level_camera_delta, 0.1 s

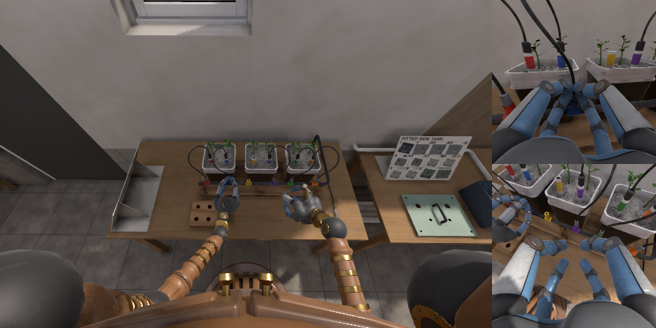R 202 871 380, -31 65 69, 83 54 -13, 41, tips 0 -30 179, 30 0 179, 0 30 179, -30 0 179. L -83 957 513, 13 -6 99, 70 -70 -14, 6, tips 0 12 177, 12 -1 178, 4 -13 175, -13 4 175. Base. Head 0 57. Camera 1116, 0 84 54, 100 0 0

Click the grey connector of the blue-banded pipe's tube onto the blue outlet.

R544524484491509494491t500506498i493500498m500492497r509500497 L498506495497500501494t500490491i482501485m496514490r513496490 B500500500
